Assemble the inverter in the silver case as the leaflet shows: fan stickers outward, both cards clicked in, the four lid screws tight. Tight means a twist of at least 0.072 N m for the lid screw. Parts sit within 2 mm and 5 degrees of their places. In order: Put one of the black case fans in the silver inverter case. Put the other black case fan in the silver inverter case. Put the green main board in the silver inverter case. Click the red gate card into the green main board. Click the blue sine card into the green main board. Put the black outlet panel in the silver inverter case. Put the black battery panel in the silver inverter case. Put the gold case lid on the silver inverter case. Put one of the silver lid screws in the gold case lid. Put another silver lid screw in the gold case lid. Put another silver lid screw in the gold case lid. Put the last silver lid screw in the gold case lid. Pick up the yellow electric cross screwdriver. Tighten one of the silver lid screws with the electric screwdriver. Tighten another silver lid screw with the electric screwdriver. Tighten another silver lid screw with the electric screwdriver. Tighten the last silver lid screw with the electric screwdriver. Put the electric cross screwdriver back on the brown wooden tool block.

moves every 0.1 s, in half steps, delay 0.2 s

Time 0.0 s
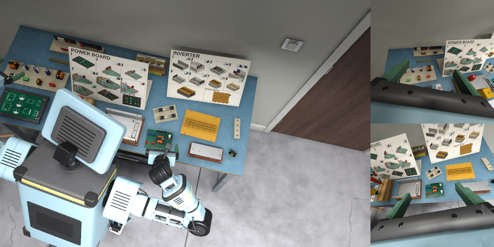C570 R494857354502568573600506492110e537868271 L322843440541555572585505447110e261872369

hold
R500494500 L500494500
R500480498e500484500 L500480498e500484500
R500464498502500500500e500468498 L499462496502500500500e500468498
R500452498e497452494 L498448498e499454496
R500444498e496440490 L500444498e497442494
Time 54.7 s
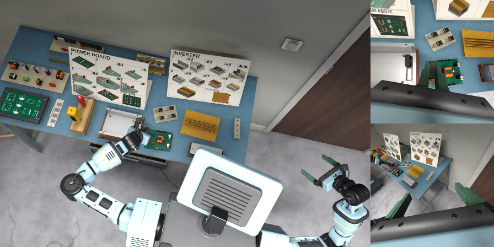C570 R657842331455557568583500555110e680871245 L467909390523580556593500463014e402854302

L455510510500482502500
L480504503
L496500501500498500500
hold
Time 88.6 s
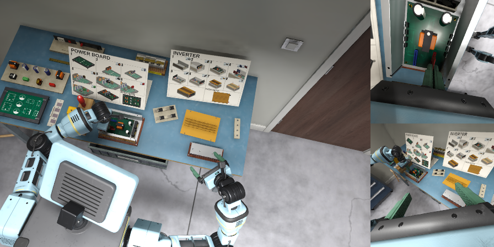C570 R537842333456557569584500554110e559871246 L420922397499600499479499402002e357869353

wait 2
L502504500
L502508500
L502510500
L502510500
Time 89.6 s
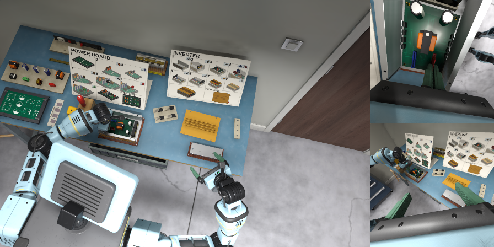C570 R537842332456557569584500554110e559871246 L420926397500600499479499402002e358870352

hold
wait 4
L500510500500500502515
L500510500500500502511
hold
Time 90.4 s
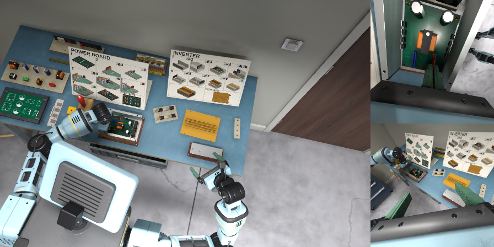C570 R537842332456557569584500554110e559871246 L420927397499600499479499402014e358870352

hold
hold
L500500500
hold
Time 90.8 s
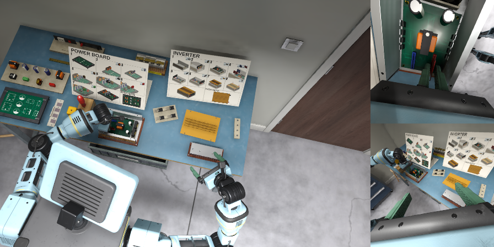C570 R537842333456557569584500554110e559871246 L420927397499600499479499402013e358871352

hold
L500482500
L502462500
L516438497
L535428490
L560430486
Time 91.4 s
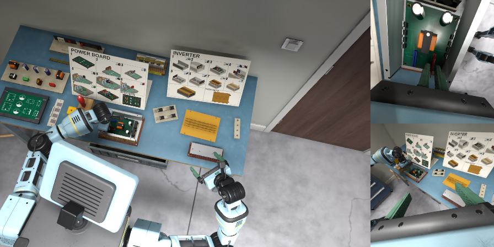C570 R537842333456557569584500554110e559871246 L421921397499600499480499402013e359867353

L580442482
L588448481
L584450482
L570458484
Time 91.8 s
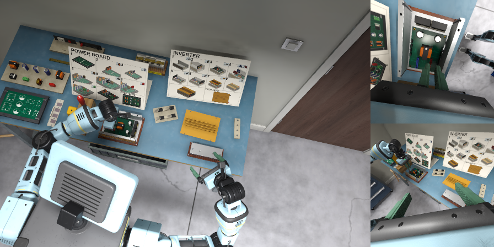C570 R537842333456557569584500554110e559871246 L435907394499600499479499402013e373859354

L557466488
L532482495
L510494498
hold
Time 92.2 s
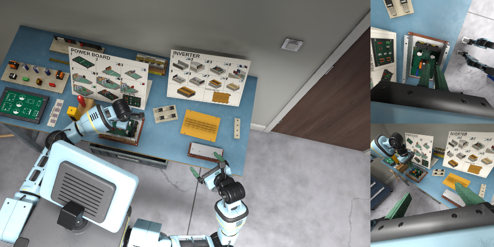C570 R537842333456557569584500554110e559871246 L450898390499600499479499402013e385853351

hold
hold
hold
B500501500
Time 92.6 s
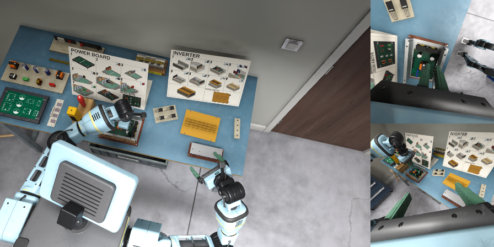C570 R537842333456557569584500554110e559871246 L450898390499600499479499402013e385853351

B501502498
B501505496
B502508495
B502510493
B502512491
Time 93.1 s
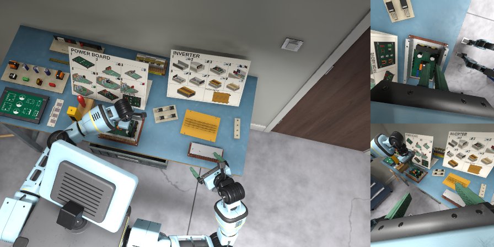C570 R537842332456557570585500553110e557871246 L450898391499600499478499402013e384853352

B503515490
B504517488
B504519486
B504521485
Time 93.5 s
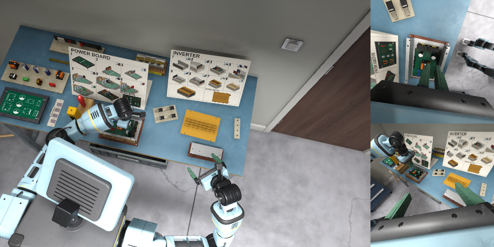C570 R534842331458557571586500551110e551871244 L448898392499600499476499403013e382853356

B505523483
B505525482
B506527481
B506529479
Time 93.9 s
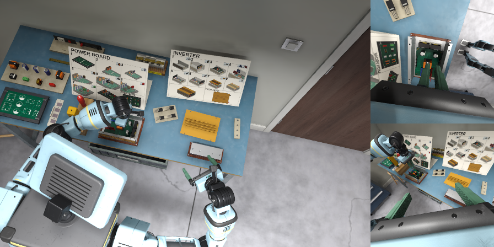C570 R529842329462557573589500547110e541871241 L446898394499600499471499404013e378853362

B507531478
B507533477
B507533476
B507534475
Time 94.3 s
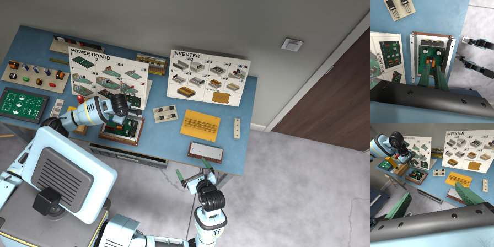C570 R522842328467557575591500541110e528871239 L444898398499600499465499406013e373853370

B508536474
B508537474
B508538474
B508538473
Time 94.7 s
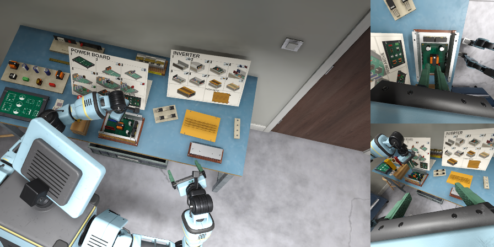C570 R512842326473557578595500533110e513871237 L441898403499600499457499410013e368853380

B509539472
B509539472
B509539472
B509539472
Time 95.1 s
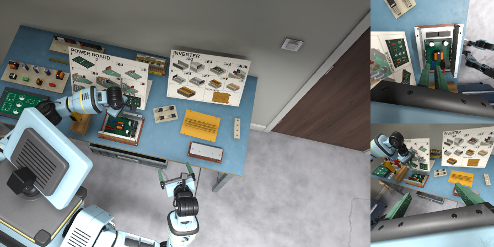C570 R504842325479557580597500525110e495871236 L438898407499600500450499413013e364853391

B509539472
B508539472
B508539472
B508539472
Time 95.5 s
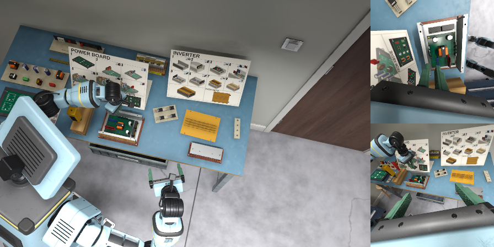C570 R494842325486557581599500517110e478871237 L436898412499600500443499418013e361853403

B508537473
B508536474
B508536475
B508534476
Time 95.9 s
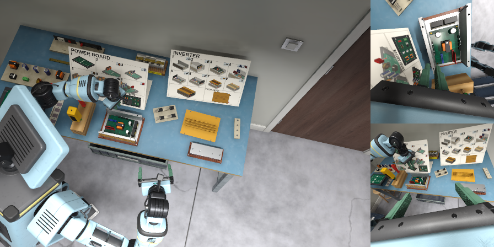C570 R485842325493557582600500509110e462871239 L434898417499600500436499423013e358853414

B507533476
B507531477
B506530478
B506528480
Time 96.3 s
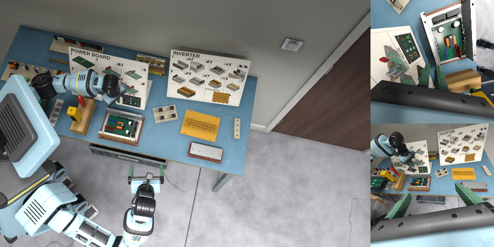C570 R477842327499557582600500501110e448871242 L433898422499600500431499428013e357853424

B506526482
B505525483
B504523484
B504520485
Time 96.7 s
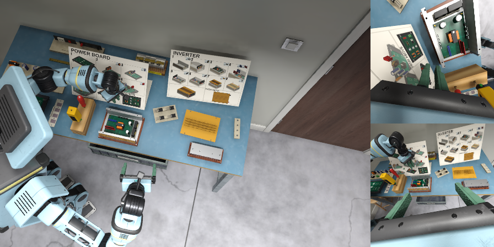C570 R469842328505557582600500494110e436871246 L432898426498600500426499433013e357853432

B504517487
B503516489
B503514490
B502511492
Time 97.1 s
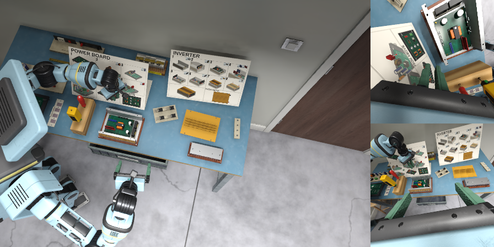C570 R465842329508557582600500490110e429871248 L432898429498600500423499436013e357853438

B502508494
B501506496
B501504497
hold
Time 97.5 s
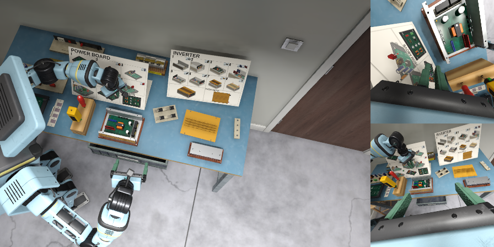C570 R463842330510557582599500489110e425871250 L432898430499600500422499437013e357853441

hold
hold
hold
hold
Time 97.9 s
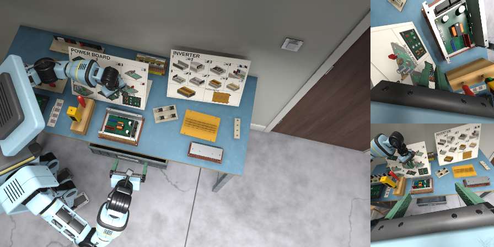C570 R463842330510557582599500488110e425871250 L432898430499600500422499437013e357853441

L496496503498500498507
L483474509491498493500
L467448520484496489500
L454428528479494483500
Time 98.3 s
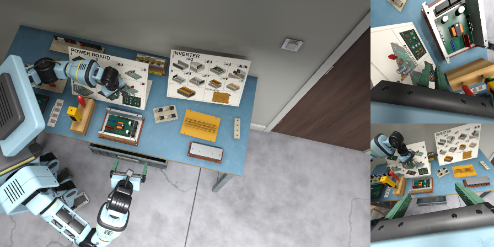C570 R463842330510557582599500488110e425871250 L430896431501600497422499437020e355853445

L448420531476494480500
L447418533476494480500
L447420535476492480500
L445430546480490479500
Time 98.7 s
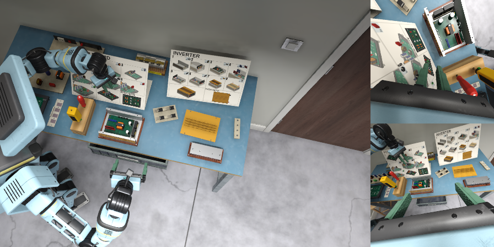C570 R463842330510557582599500488110e425871250 L421881437514598484425500434020e340854461

L443442560486488478500
L441452571490484479500
L442462575494482479500
L442464579496482476500
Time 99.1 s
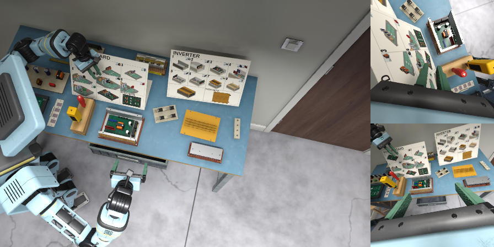C570 R463842330510557582599500488110e425871250 L409867448532591474431504428020e323855473

L442466579496482478500
L442466579494482479500e414514521
L442466579496482478500
L443472585499482480500
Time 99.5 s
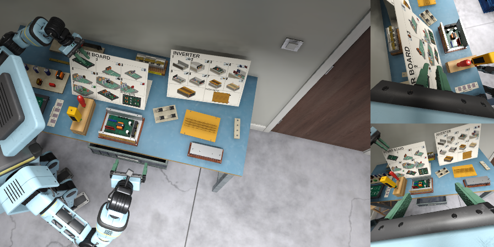C570 R463842330510557582599500488110e425871250 L396859465551583477443512418020e303857479

L448484588502482486500
L461510594508480497500
L472534598513480508500
L480554597517482515500
